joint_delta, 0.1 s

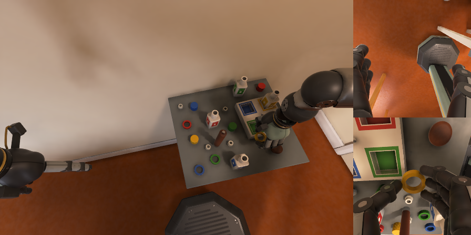R joints 110 51 -122 124 -69 1 -23, 427 -254 86, 0 1 -100, -100 -4 0, 35, tips 0 -25 144, 23 20 145, 0 28 147, -23 20 145. L joints -10 132 15 123 -65 34 -130, 411 380 277, 0 0 -100, 0 -100 0, 126, tips 0 76 145, 23 -74 147, 0 -74 147, -23 -74 147. Torso joints 692. Base. Camera 295 65 707, 41 -4 -91, -22 -97 -6

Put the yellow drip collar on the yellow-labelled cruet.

R532514505422471556413485t500506499i500500500m500490498r500500500 B500500500
